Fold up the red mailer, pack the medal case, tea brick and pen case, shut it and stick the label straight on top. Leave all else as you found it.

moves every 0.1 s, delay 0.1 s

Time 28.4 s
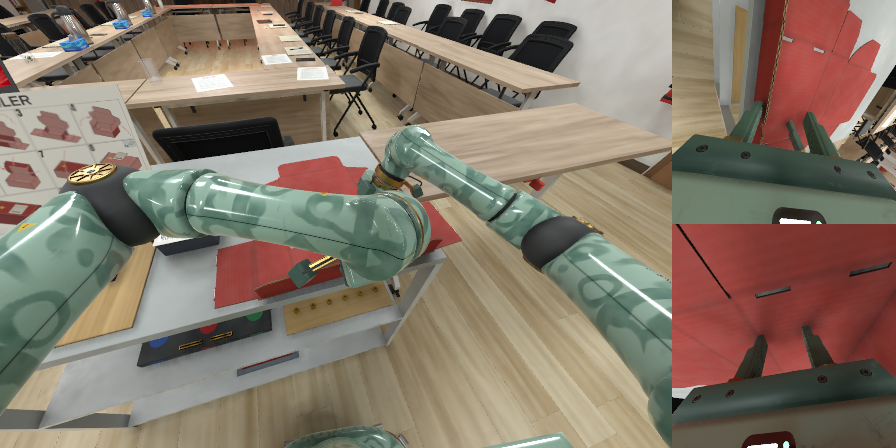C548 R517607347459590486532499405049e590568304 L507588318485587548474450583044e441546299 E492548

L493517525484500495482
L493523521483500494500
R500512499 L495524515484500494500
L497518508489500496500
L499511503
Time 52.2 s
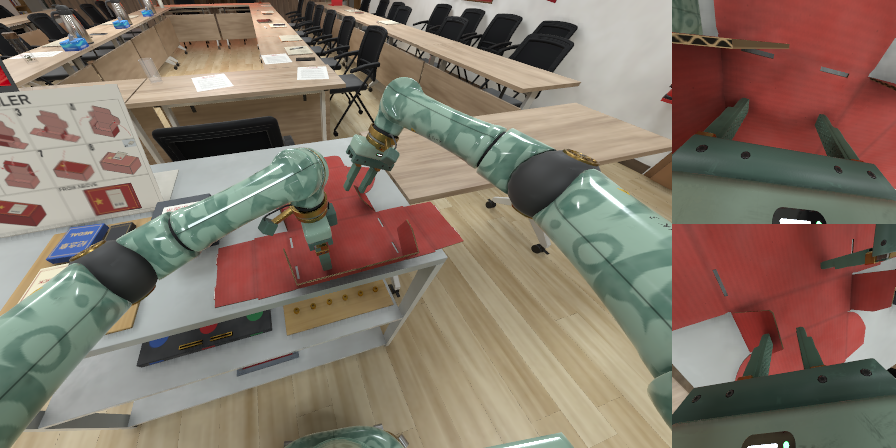C548 R514597366468594490410466473035e574547314 L497607329510599503472500596094e429567292 E492548

R490522498504500487500
R495513499503500492500
hold
hold
hold
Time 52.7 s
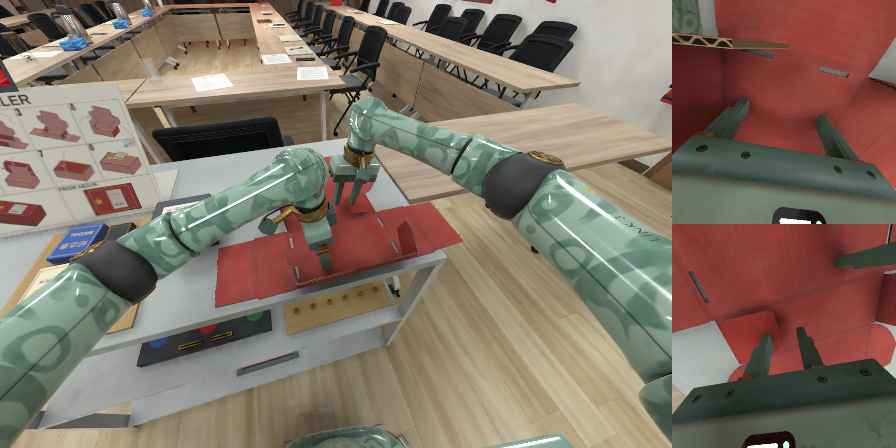C548 R510604365482598495406481471035e569548314 L497607329510599503472500596094e429567292 E492548

hold
R500501501
R500502501
R500503501
hold
hold
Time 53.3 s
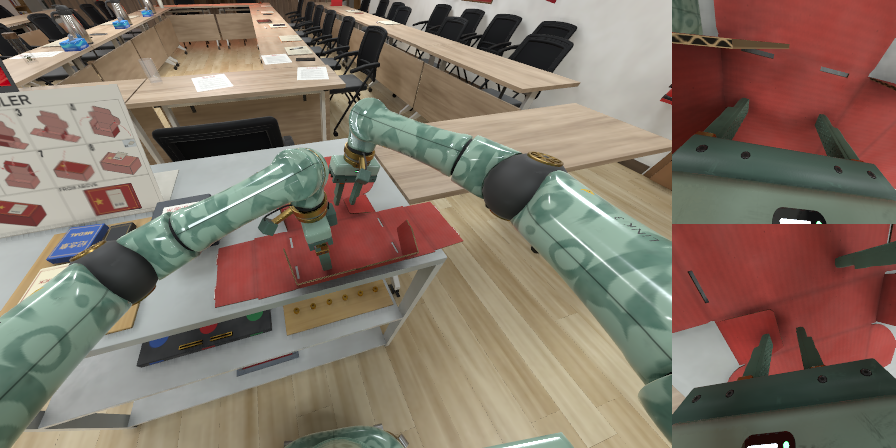C548 R510604365481598495406481471035e569548314 L497607329510599503472500596094e429567292 E492548

hold
R508487504499500500497
R517475507499500500491
R526475510501500496500
R530485511503500490500
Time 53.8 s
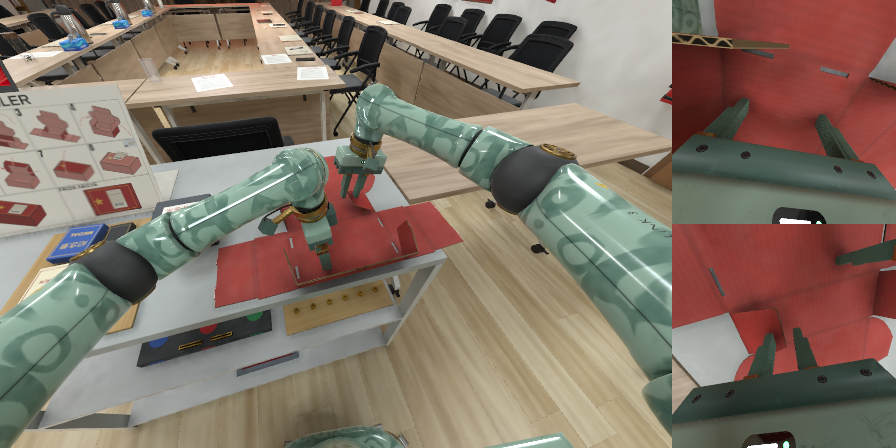C548 R516597367483598495406483471026e572544315 L496607329510599503472500596094e429567292 E492548

R526496514506500490500
R521503517509500493496
R518507518511501496500
R516507519512501497500e513500498
R507507521513500499500
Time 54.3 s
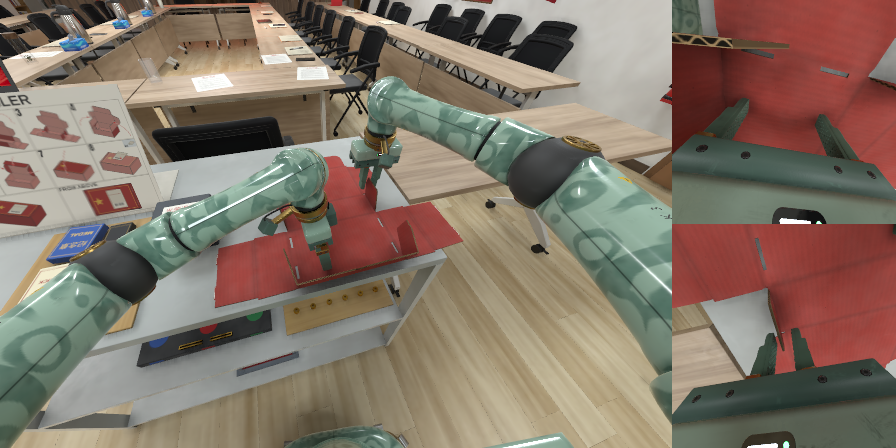C548 R528597376495599511404499471022e576543314 L497607329510599503472500596094e429567292 E492548

R498507523513500502500
R493508524514500504500
R493507524513500504500
R495506517509500503500
R497504509
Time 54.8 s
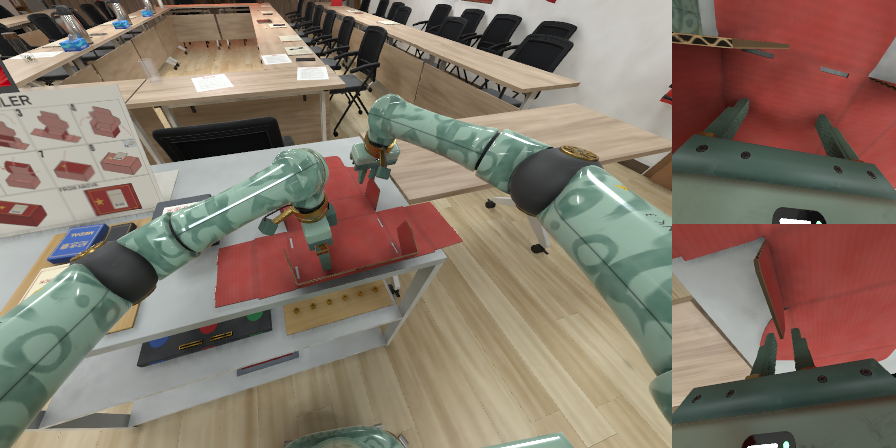C548 R526601387491594531404501471022e577546314 L497607329510599503472500596094e429567292 E492548

R498503503
hold
hold
R500500501500500500478
hold
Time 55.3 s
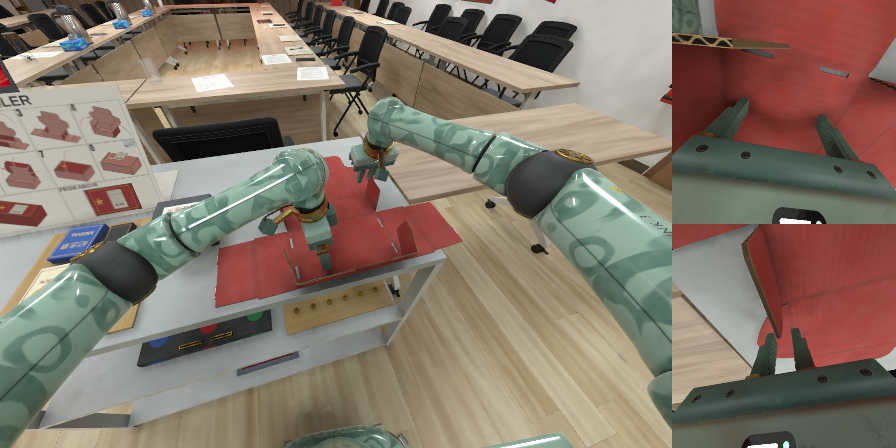C548 R525601387490594532404500471019e576547314 L497607330510599503472500596094e429567292 E492548

hold
hold
R500501499
R502501493
R505501486
R506497483
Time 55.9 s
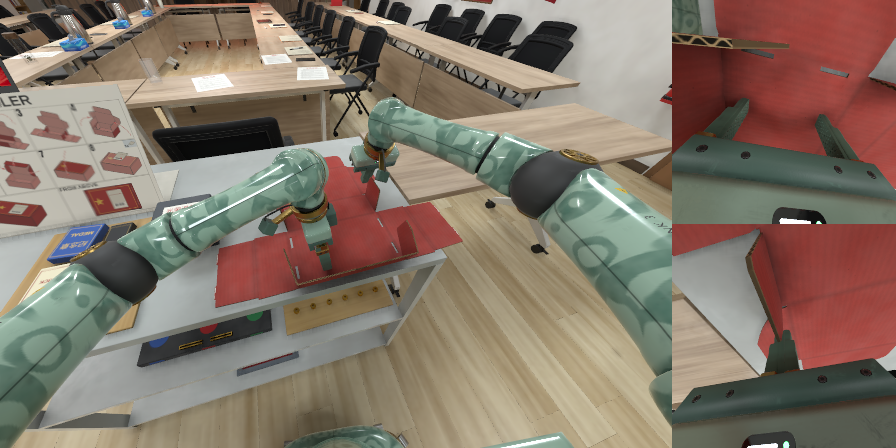C548 R526601384491594533404501471000e580547313 L497607329510599503472500596094e429567292 E492548

R505492484
R504486485
R503483484
R504481482
R505481480
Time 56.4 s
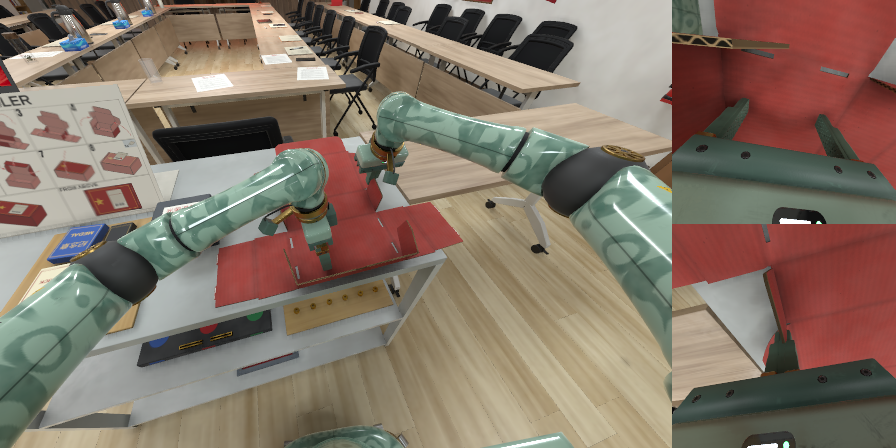C548 R528594376491594533404501471000e589543311 L497607329510599503472500596094e429567291 E492548

R506485476
R507490473
R507495473 L499510500
R507499474
R507503474
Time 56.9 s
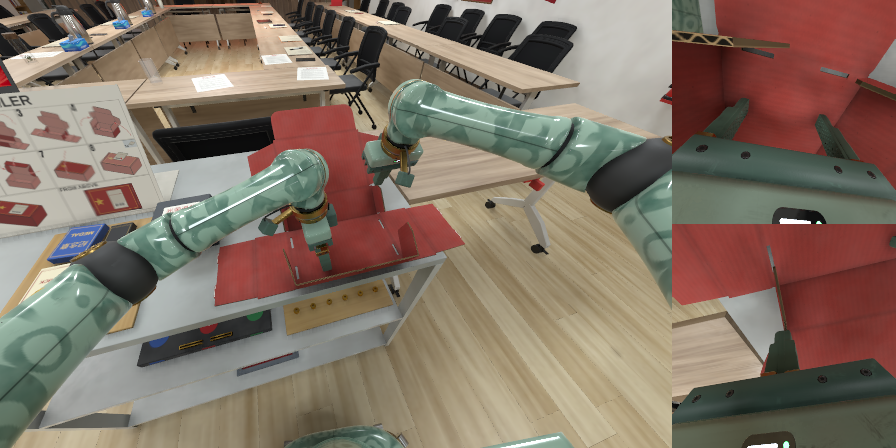C548 R531587365490594534404500471000e597540308 L497607329510599503473500596094e429567291 E492548

R506507475 L500511500
R506509478
R505511482
R504511487
R503510492
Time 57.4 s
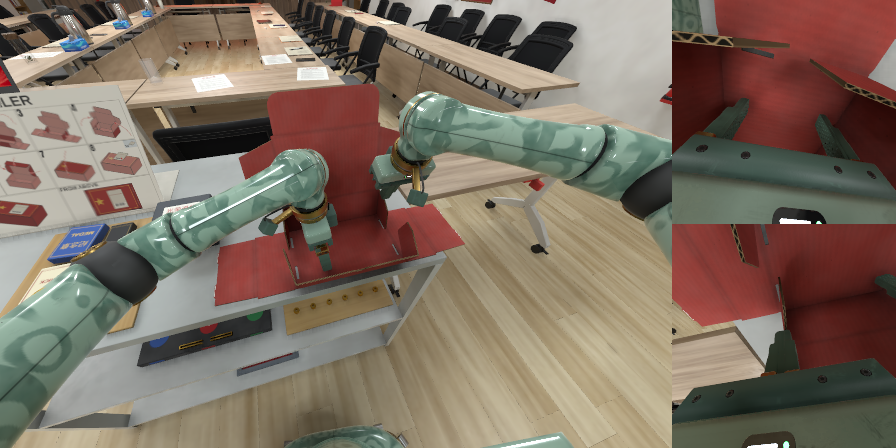C548 R534589353490594533404500471000e605540304 L497607329510599503473500596094e429567292 E492548

R502507497
R501505500
hold
hold
R500505502
R500507502
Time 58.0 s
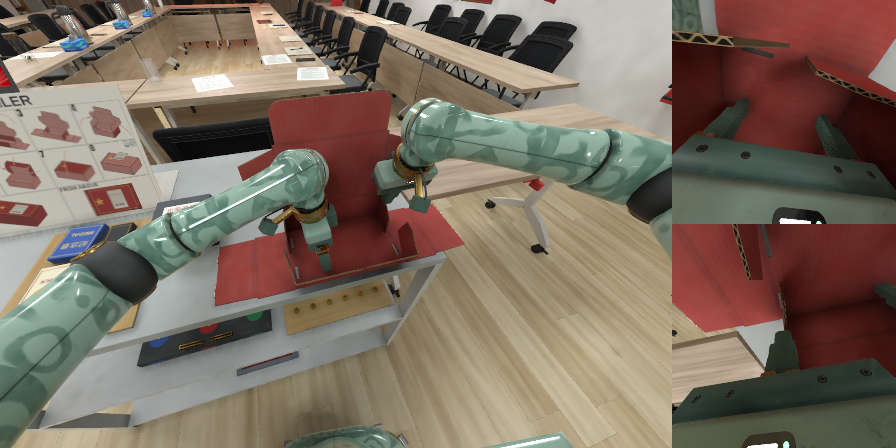C548 R534590352490594533404500471000e605540304 L497607329510599503473500596094e429567292 E492548

R500508502
R500509502
R500510502
hold
hold
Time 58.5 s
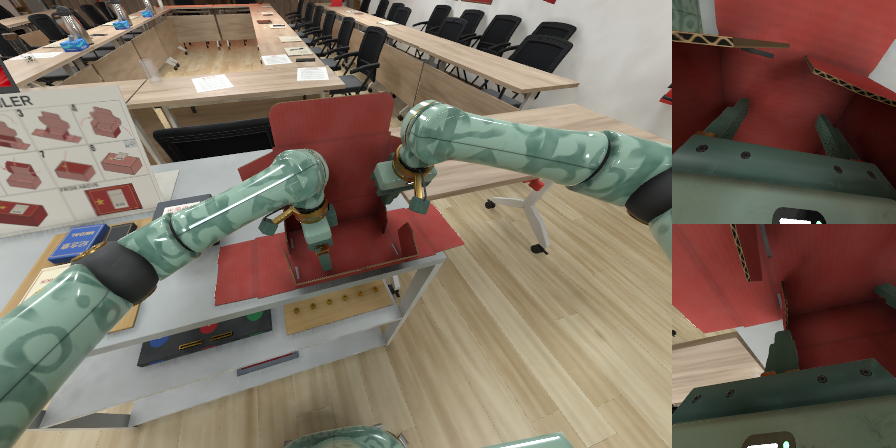C548 R534591352490594533404500471000e606541304 L497608330510599503473500596094e429567292 E492548

R500510502
R500511502 L500498500
L500475499
L500452498500498500503
L501440498
L498443493504499503510e496455510
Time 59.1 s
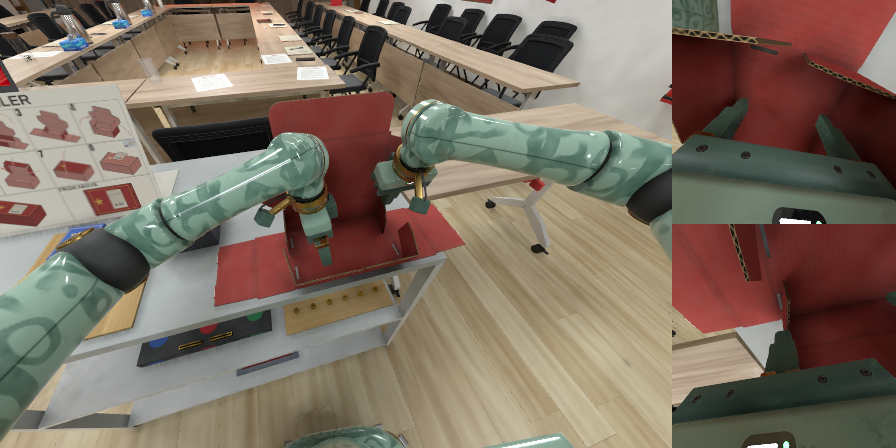C548 R534590352490594533404500471000e606540303 L497598329510599503472500596097e428560294 E492548

L493449485512499507500e491455505
L488461472518499511503e486455501
L484476459521499512500
L480492454520498512500
L480503456518498511500
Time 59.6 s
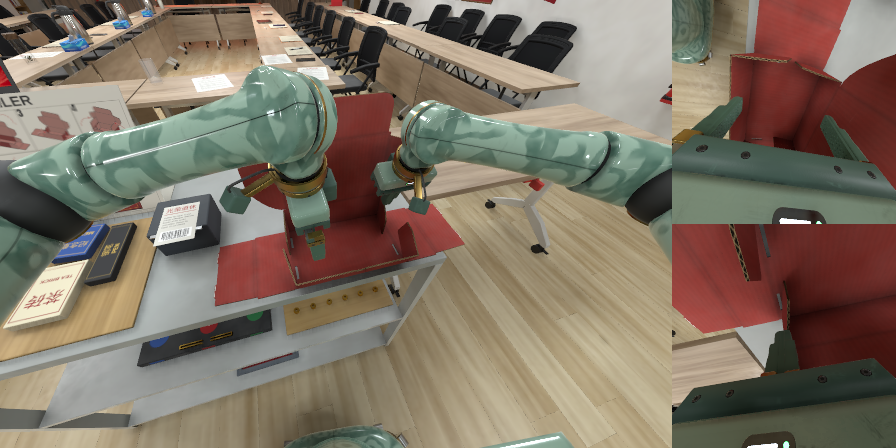C548 R534591352490594533404500471000e606541304 L493575318498596527472473592110e423537296 E492548

L484515467513499509500e504480500
L489527482
L494533494
L496530500
L497522507498500500500
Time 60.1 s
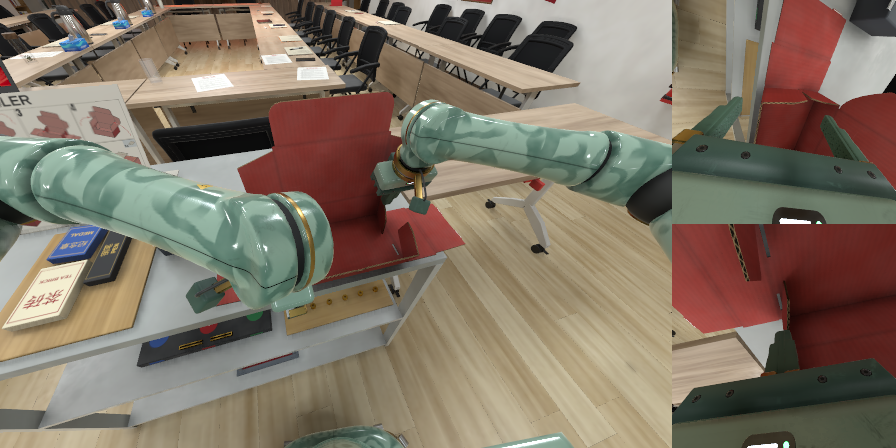C548 R534590352490594533404500471000e606540303 L486585303487588545475453584110e422534296 E492548

L495512517494500498500e486527495
L494505525490500497500e482526493
L493503527487500496500e484522492
L494502524485500495500e488517493
L495502520485500495500e492513495
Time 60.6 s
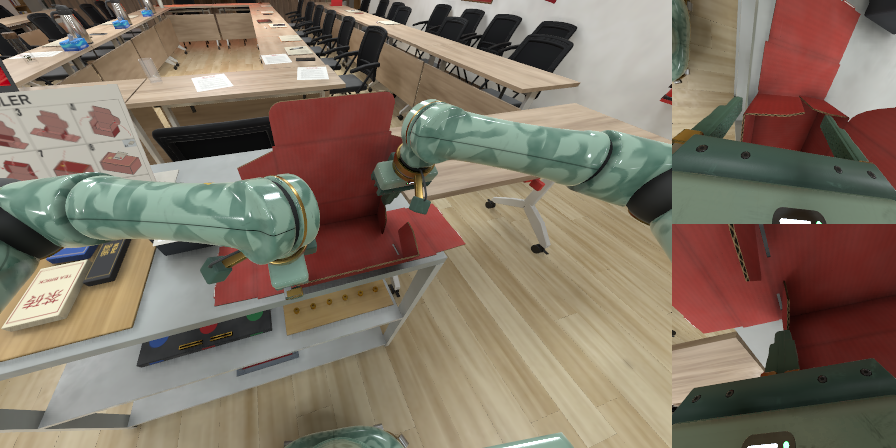C548 R534590352490594533404500471000e606540303 L483590312490594533473465590110e416544293 E492548

L496505515487500496500e497512497
L498510509490500497500
L499511504493500498500
hold
hold
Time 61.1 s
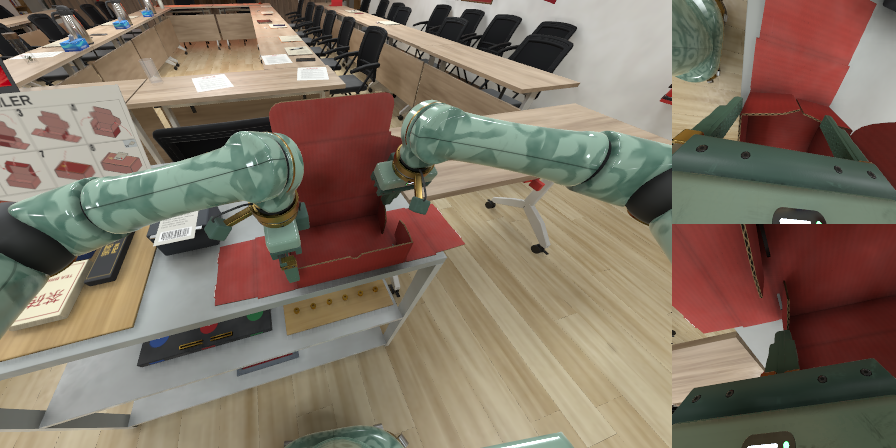C548 R534591352490594533404500471000e606541304 L481592318496599513472487595110e414550292 E492548

hold
R501512502 L500507501
L500508501
L500509502
hold
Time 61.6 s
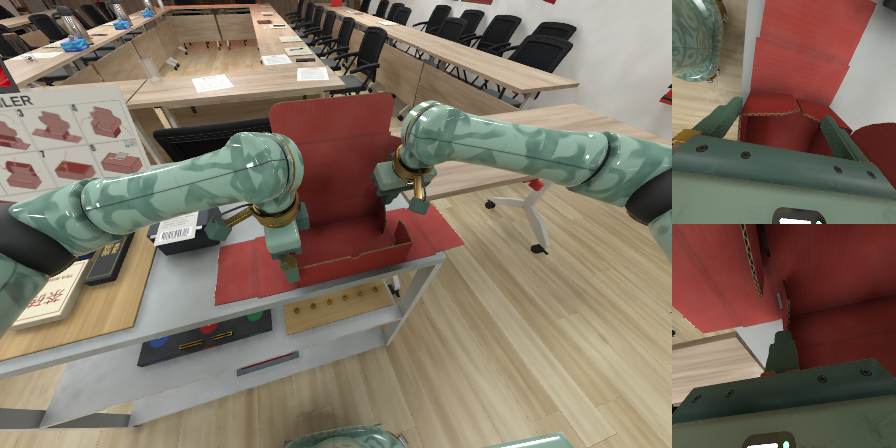C548 R534591352489594533404500471000e606541304 L481592318496599514472485595110e414550292 E492548

hold
R517498498496500499500
R536486494493501499510 L500509501
R552486495489501500500 L500509500
R557494497485500501540
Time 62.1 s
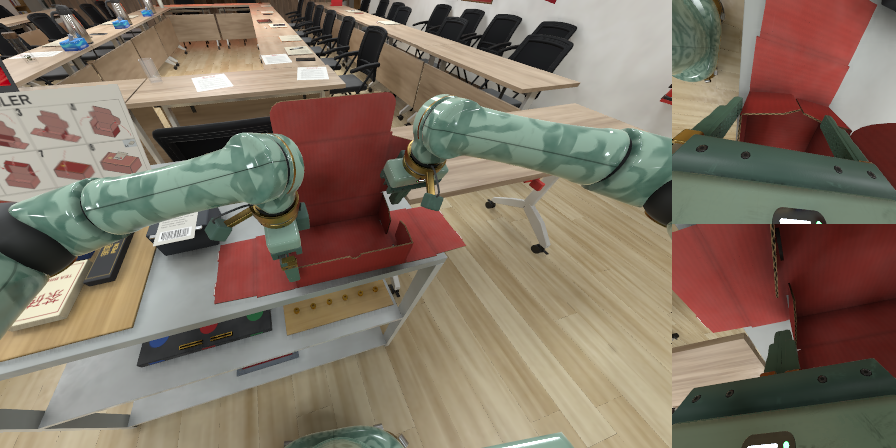C548 R543587350490596528404498471010e613538298 L481592318495599515472484595110e414550292 E492548

R557509499482500501540
R552520499482501501540
R536531500484501501535
R521539500488500500500
R509539501493500500500
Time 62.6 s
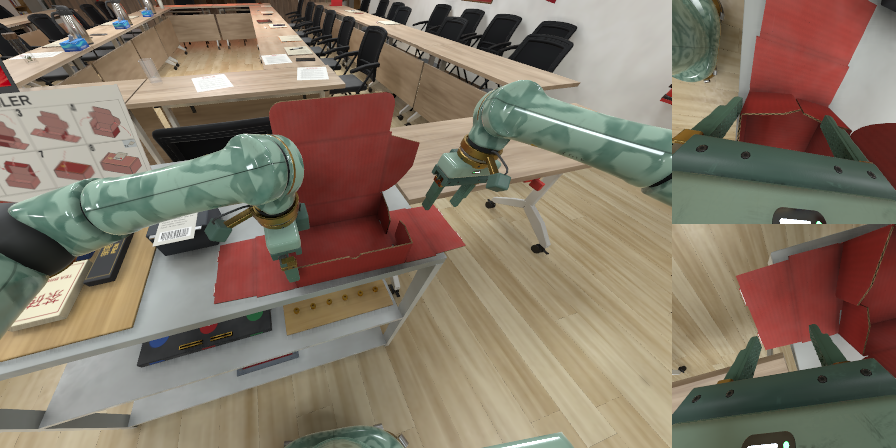C548 R568595349487599499404488474085e619541293 L481592319495599515472484595110e414550292 E492548

R505534502
R503526502
R502520501
R501511501 L500509499
R500505501
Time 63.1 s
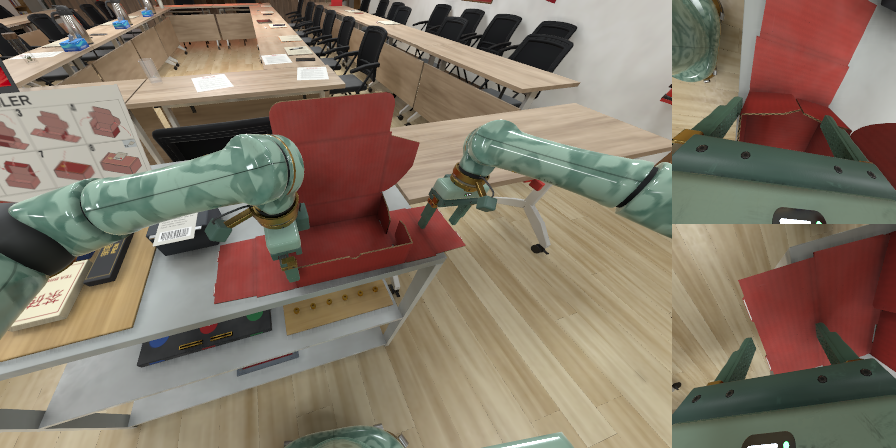C548 R570610348488599495404487474085e618547293 L481592319495599515472484595110e414550292 E492548

hold
hold
R493499499500501500500
R488497496501502500500
R490497497
hold
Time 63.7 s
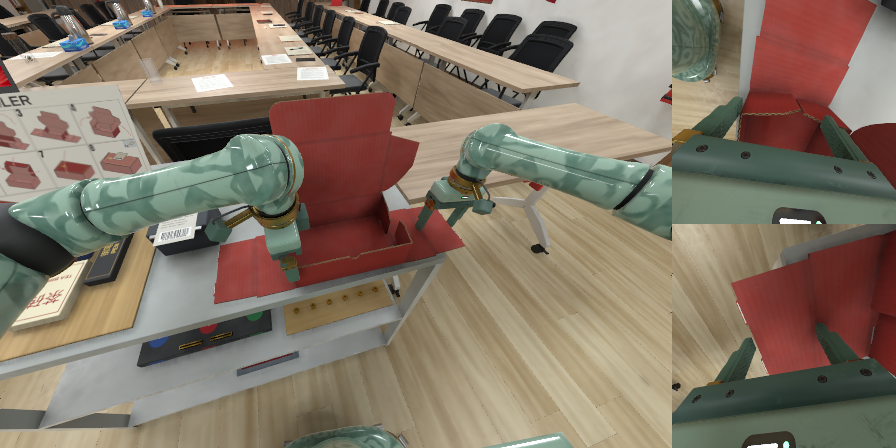C548 R567609348487599496404487475085e618547293 L481592318495599515472484595110e414550292 E492548

hold
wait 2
R497499500
R496497500500500499500
R496494500500500498500
R496492500500500498500
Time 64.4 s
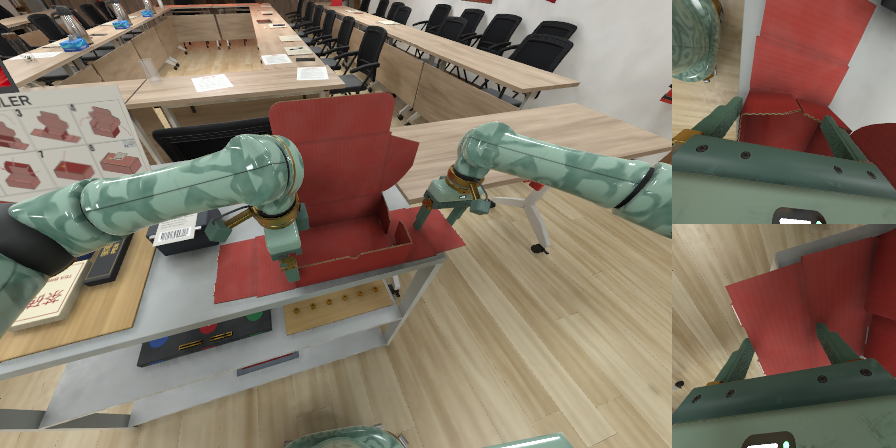C548 R567608347489599497404489476086e618546293 L481592319495599515472484595110e413550292 E492548

R495489500500500499500
R493487499
R491485499500500503500 L500509499
R489483499499499506500
R488482498498499508500
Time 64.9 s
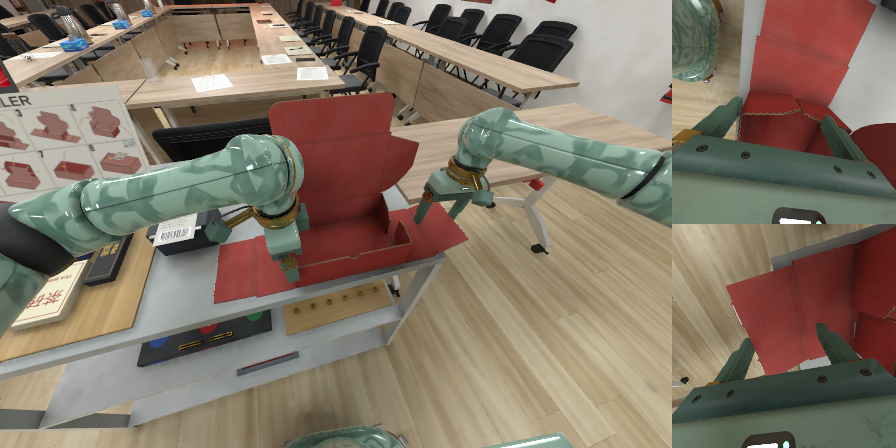C548 R565600347489599497404488476086e618543294 L481592319495599515471484594110e413550292 E492548

R487481498497500509500
R485483497497500510500
R483484497498500509500
R481486496499499507500
R479488496499499506500
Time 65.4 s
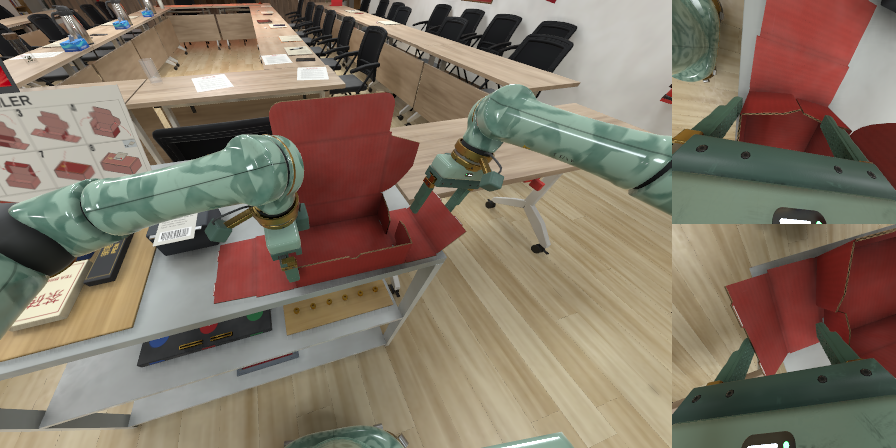C548 R558591345476597494406475477085e618540294 L481592319495599516471484594110e414550292 E492548

R478491496498500505500
R482491497498500505469
R505484502498500508500
R531478508497500513460
R549487513496500516461
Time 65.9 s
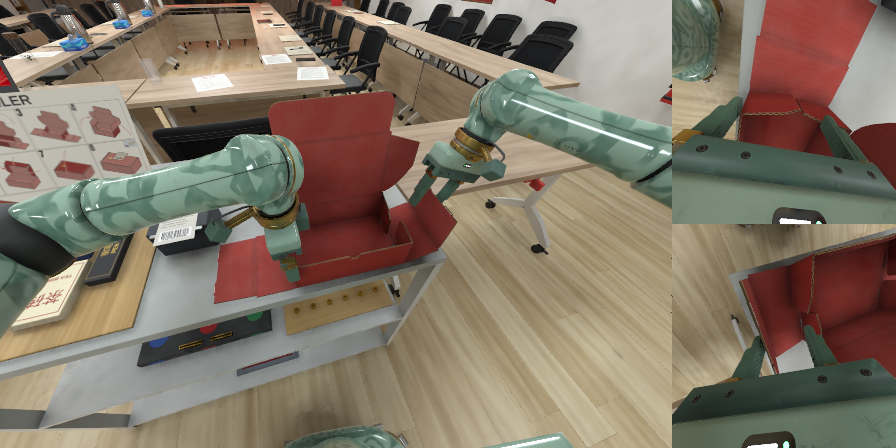C548 R558583345463592490410462478030e620539292 L481592319495599516471484594110e414550292 E492548

R553502515496500516477
R551515515496500515500
R545524513497500514500
R530533508497500511500
R513539504498500507500
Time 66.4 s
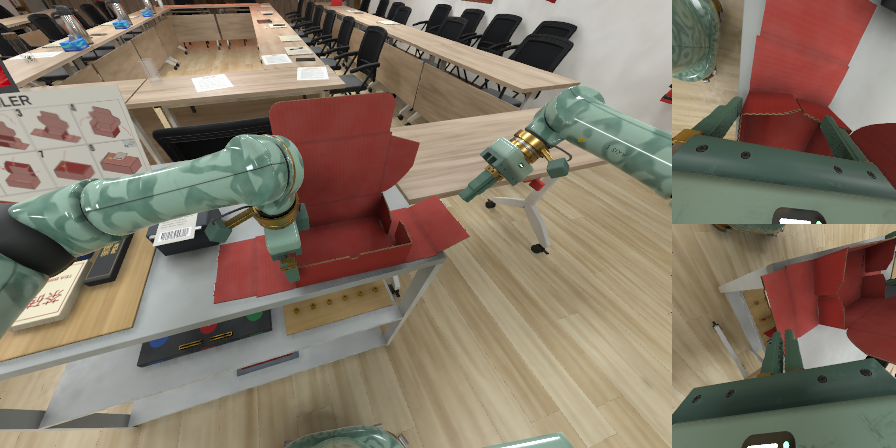C548 R581591351440578485424438481005e623546288 L481592319495599516472484594110e413550292 E492548

R500538501e495513503
R494531500
R495518500
hold
hold
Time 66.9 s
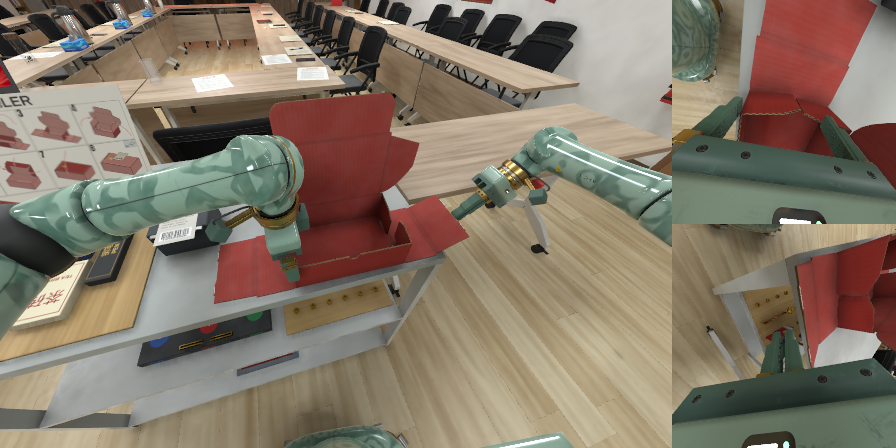C548 R580604351438577484425436481005e621551289 L481593319495599516472484594110e414550292 E492548

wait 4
R499500501
hold
hold
hold
R490501496500500501500
R481500492
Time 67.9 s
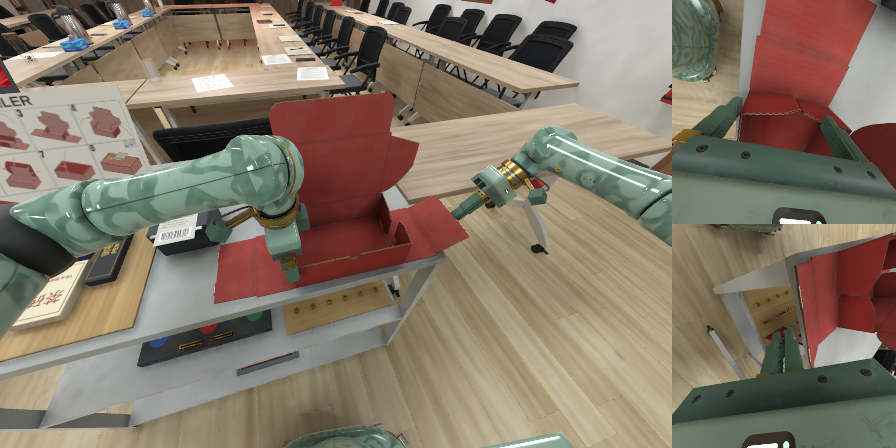C548 R579604350438577484426436481005e622551288 L481593319495599516472484594110e414550292 E492548

R479492491
R480484494
R480484496
R479493496
R482512496
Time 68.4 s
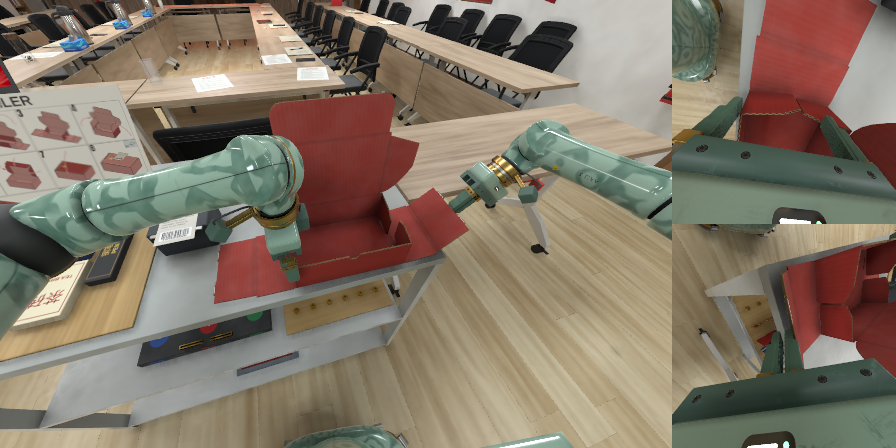C548 R568598347438577485425436481004e624549287 L481593319495599516472484594110e414550292 E492548

R484526497
R487518497
R492497499499500501500
R492479499499500505500
R488471498498500509524
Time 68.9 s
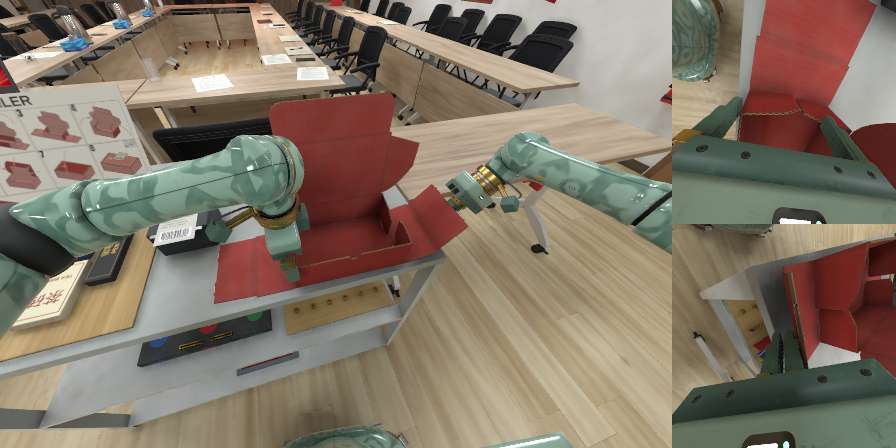C548 R563602345437576484427435482005e622552287 L481593319495599516472484594110e414550292 E492548

R483471496497500511500
R478475495497500511540
R473484494497500512524
R470492493497500513515e498505502
R465495492497500512500
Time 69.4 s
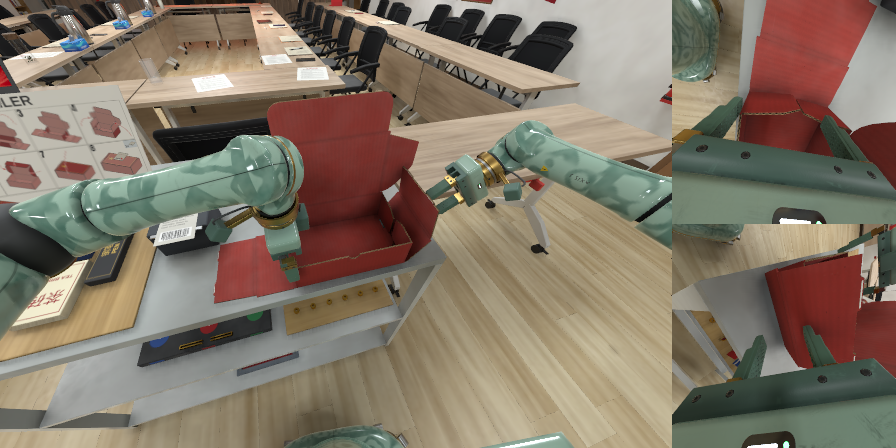C548 R550590342422559481443419486061e623551287 L481592319495599516472484594110e414550292 E492548

R464493492498500508500
R470495493500500499500
R478499495502500490504
R482501496503500486500
R484502497504500485500
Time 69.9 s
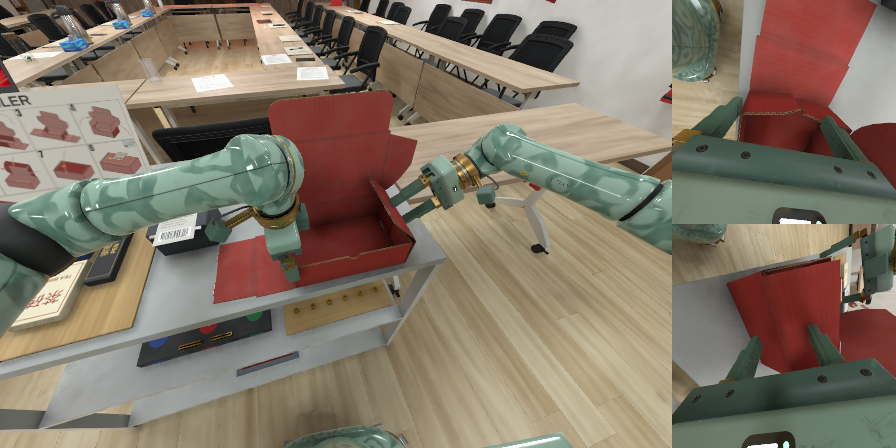C548 R537588339423561481440421485065e620551289 L481592319495599516472484595110e414550292 E492548

R488505498504500486500
R493508499503500487503
R496510499502500487500
R496511500503500487495
R497512500503500487500
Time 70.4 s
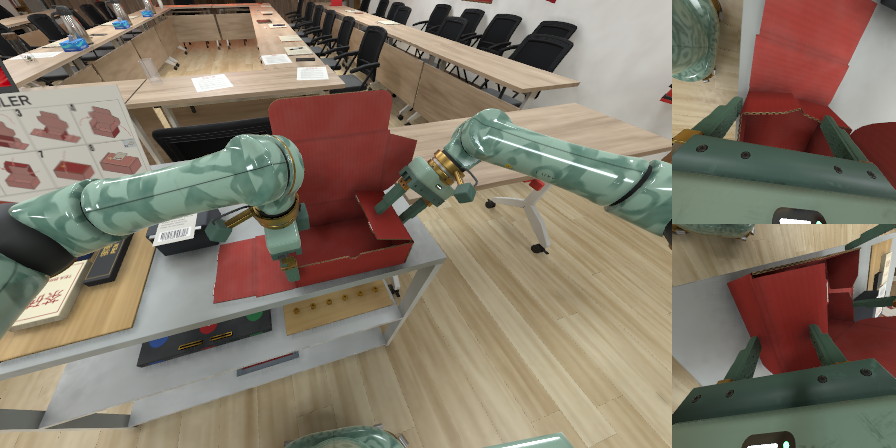C548 R533591338440579485424438481068e617547294 L481592319495599516472483595110e414550292 E492548

R500512501503500487496
R501512501503500488500
R500512501503500488493
R500511502505500488500
R500511503507500489493
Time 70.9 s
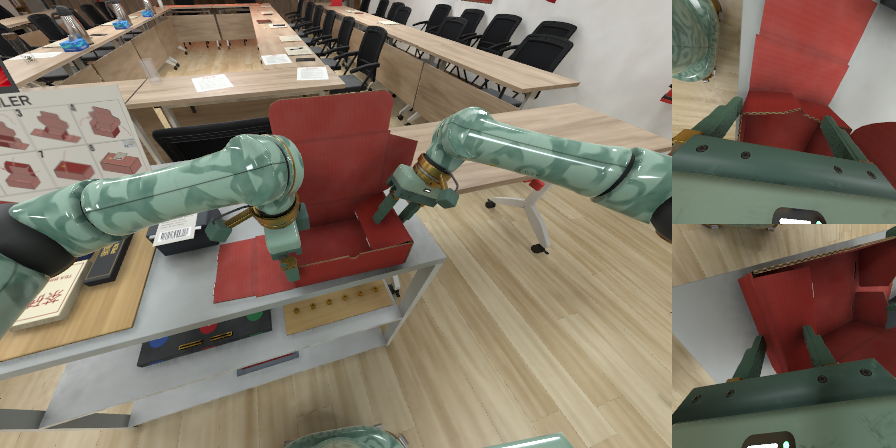C548 R533595338458590490412457478052e613544298 L481592319495599516472483595110e414550292 E492548

R501511504508501490500
R501511505509501490496
R502510505510501490500
R501510506511502491496
R501508506511502491500e495495504
